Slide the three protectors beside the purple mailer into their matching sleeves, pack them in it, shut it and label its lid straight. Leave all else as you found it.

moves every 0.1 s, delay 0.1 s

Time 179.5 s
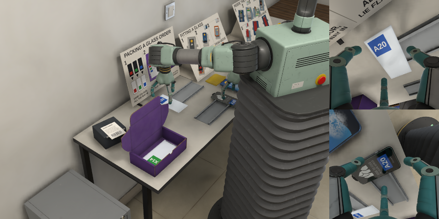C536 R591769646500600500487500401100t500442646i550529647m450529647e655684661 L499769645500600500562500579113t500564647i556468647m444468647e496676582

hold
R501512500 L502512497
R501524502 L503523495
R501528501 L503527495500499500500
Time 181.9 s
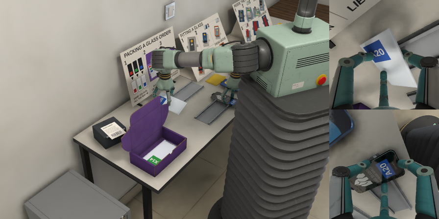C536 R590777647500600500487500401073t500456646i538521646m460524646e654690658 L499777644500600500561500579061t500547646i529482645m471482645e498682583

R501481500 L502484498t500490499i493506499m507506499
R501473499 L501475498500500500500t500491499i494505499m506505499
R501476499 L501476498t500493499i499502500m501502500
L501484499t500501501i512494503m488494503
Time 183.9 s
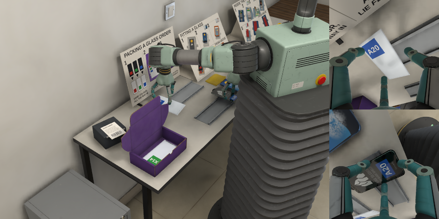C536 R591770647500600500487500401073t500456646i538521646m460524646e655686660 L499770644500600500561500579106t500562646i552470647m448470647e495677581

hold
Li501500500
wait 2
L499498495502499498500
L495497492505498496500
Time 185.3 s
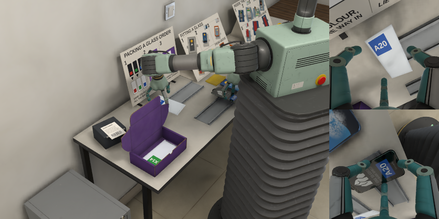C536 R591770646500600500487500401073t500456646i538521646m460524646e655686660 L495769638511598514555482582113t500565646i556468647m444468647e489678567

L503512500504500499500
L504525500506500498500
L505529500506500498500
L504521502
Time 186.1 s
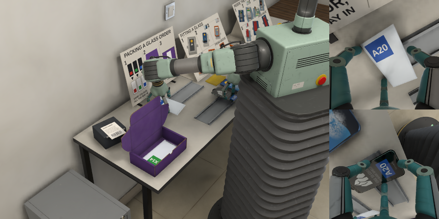C536 R591770646500600500487500401073t500456646i538521646m460524646e655685660 L495778639513597520554476581114t500565646i555467646m443467646e491684566

R500499500
Li488506501m513507501
Lt500508500i488506501m513507501
Li498501501
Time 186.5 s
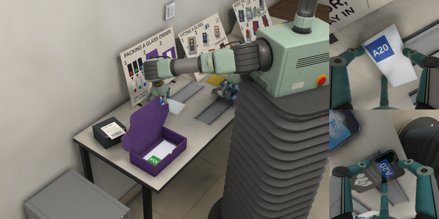C536 R591770647500600500487500401073t500456646i538521646m460524646e655686660 L495778639513597520554476581098t500555647i550472646m449471645e491685566

Li501499500m512506501
Lm511505500
L502502498500500499500t500494500i496502500m503501500
Lt500487500i488507499m508504499
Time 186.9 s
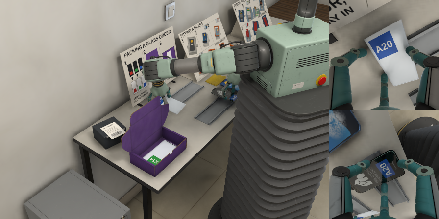C536 R591770646500600500487500401073t500456646i538521646m460524646e655686660 L496778639513597520554476581091t500563647i546474646m460477646e491685566

Lt500481499i481511498m513508497
Lt500483499i480511497m516509496
L503499499t500485498i483509497m516509496
L502494499t500486498i486508497m513507497
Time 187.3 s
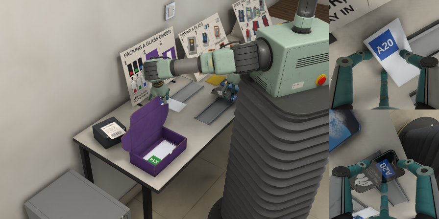C536 R590770647500600500487500401073t500456646i538521646m460524646e655686660 L495779639513597520554476581059t500545646i531483644m472484644e491685566

L502488499498500502500t500488498i489506498m508505499
L501488498497500502500t500500502i510494504m488493505
Lm485492505
L501496499
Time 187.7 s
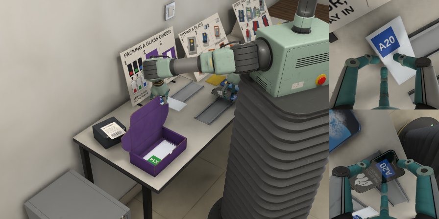C536 R591770647500600500487500401073t500456646i538521646m460524646e655685660 L496777639512597519554478581034t500532644i519489643m482489643e490683566

hold
hold
L501498500500501500500t500509500i508495500m492495500
L501499502500502500500t500514500i512493500m488493500
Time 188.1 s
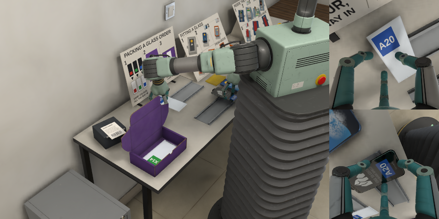C536 R591770647500600500487500401073t500456646i538521646m460524646e655685660 L496776639512598517554479581058t500537647i532482647m468482647e490683567

L501499503500503500500t500512500
L501499504500504501500
L501499503500504501500
L501499503500504501500
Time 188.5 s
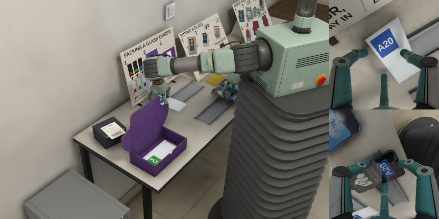C536 R591770647500600500487500401073t500456646i538521646m460524646e655685660 L496777640513598517557479579083t500550647i543475647m457475647e491683568

L501499502
hold
L503499503
L505500505
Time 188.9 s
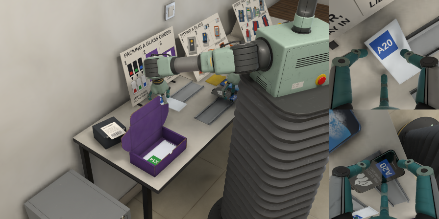C536 R591770647500600500487500401073t500456646i538521646m460524646e655685660 L495777641513598517560479577084t500550647i544475647m457475647e492684569

L508500508
L511499509
L513498509
L514498509
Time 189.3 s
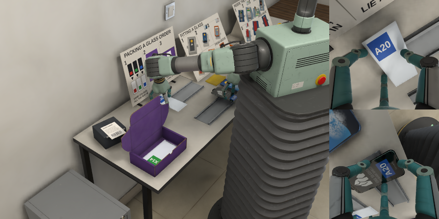C536 R591770647500600500487500401073t500456646i538521646m460524646e655685660 L498777644513598517560479578084t500550647i544475647m457475647e493684572

L514498509
L513498508t500502500i501499500m498499500
L509495505t500510500i509495500m491495500
L505491501t500514500i512493500m487493500
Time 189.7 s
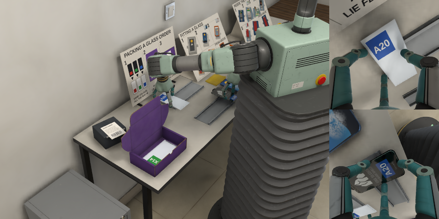C536 R591770647500600500487500401073t500456646i538521646m460524646e655685660 L502777647513598517560479578086t500551647i544474647m456475647e494685575

L502488500498500502500m489494500
L503486502495500504500
L505486505492500506500
L506485507491500507500
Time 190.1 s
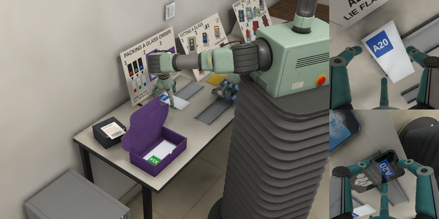C536 R590770646500600500487500401073t500456646i538521646m460524646e655685660 L502774648510599513560483578112t500564647i555468647m444468647e494683576

L506486507490500507500
L506486507491500508500
L505489505493500506500
L503493502
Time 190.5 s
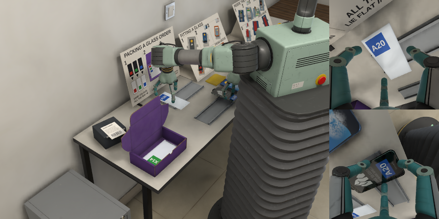C536 R591770647500600500487500401073t500456646i538521646m460524646e655685660 L504770650502600503561497579112t500564647i555468647m444468647e498679584

hold
hold
L500510498
L498522497
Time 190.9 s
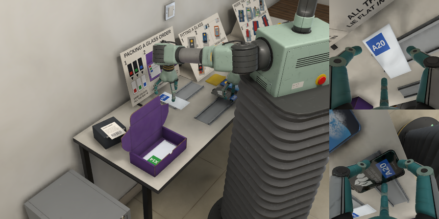C536 R591770647500600500487500401073t500456646i538521646m460524646e655685660 L504769650500600500561500579112t500564647i555468647m444468647e499677587

L498526496
L499520498
L501510498
L502504499
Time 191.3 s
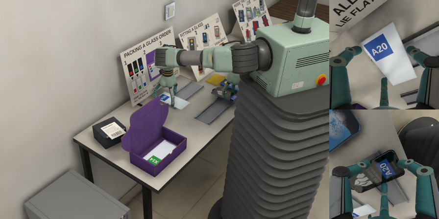C536 R590770647500600500487500401073t500456646i538521646m460524646e655685660 L503777650500600500561500579112t500564647i555468647m444468647e502682588

hold
hold
hold
L501498499t500498500i493504500m507504500
Li490506500m510506500
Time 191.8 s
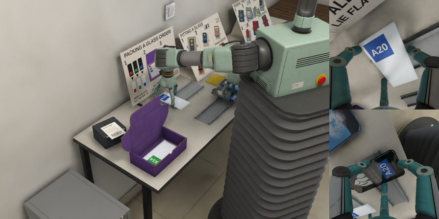C536 R591770647500600500487500401073t500456646i538521646m460524646e655685660 L503778650500600500561500579113t500565647i556468647m444468647e502683588

L501498499i490506500m510506500
Lt500499500i490507500m510506500
Li490507500m510507500
Li490507500m510507500
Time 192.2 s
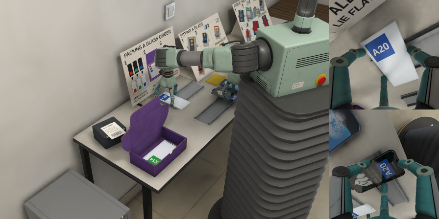C536 R591770647500600500487500401073t500456646i538521646m460524646e655685660 L503778650500600500561500579099t500566646i545473647m454473647e502683588

Li490507500m510507500
Lt500495500i494505500m506505500
Lt500488500
Lt500484500i492506498m508505498
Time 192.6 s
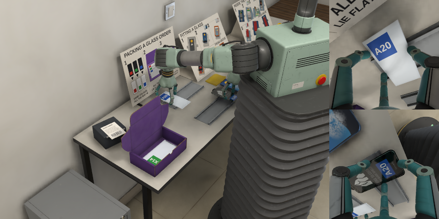C536 R591770647500600500487500401073t500456646i538521646m460524646e655685660 L503777650500600501561499579084t500564646i537478647m463478647e502683588

Lt500483500i488507497m511507497
Lt500484500
L501499498i491508498
L501496498
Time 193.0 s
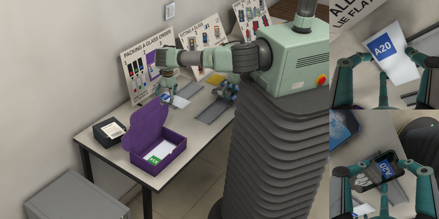C536 R591770647500600500487500401073t500456646i538521646m460524646e655686660 L503777650500600501561499579076t500560646i531477646m468478646e502683588

L501488498
L501476499
L501472499
L502479499
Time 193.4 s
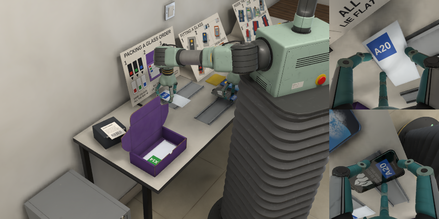C536 R590770647500600500487500401073t500456646i538521646m460524646e655685660 L503773650500600501561500579076t500560646i531477646m468478646e501681587

hold
hold
hold
L504492497t500483500i492509498m509509498
L507486495t500481500i489511497m511511497
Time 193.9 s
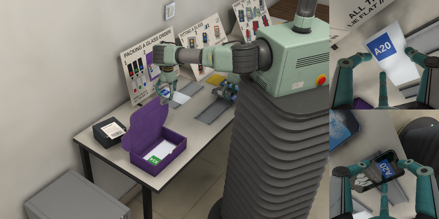C536 R591770647500600500487500401073t500456646i538521646m460524646e655685660 L503770650500600500561500579076t500560646i531477646m468478646e499678587

L507485494
Lt500481499
hold
hold
